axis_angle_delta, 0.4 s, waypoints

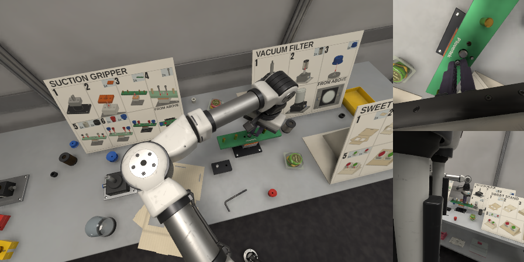R 573 -356 97, 0 0 -100, 95 31 0, 8. Base. Camera 445 -16 655, 41 -27 -87, -60 -80 -4

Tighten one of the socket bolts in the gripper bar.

position: -0.5 0.1 0.0; rotation: 0.00 0.01 -1.00 55.8; gripper: 0.0
base: 0.0 0.0 0.0
